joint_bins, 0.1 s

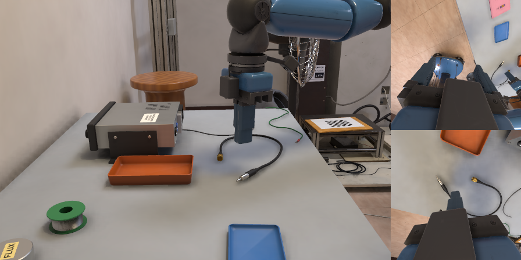R joints 26 18 79 0 -95 0, 511 -423 66, 4 -2 -100, -43 -90 0, 0. L joints -26 52 58 0 -110 26, 635 -59 273, 0 0 -100, 0 -100 0, 94. Torso joints 755. Camera 1099 -97 311, -76 -56 -33, -59 81 -3

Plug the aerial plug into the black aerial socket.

128 128 128 128 128 127 0 128 128 128 128 128 128 255 128
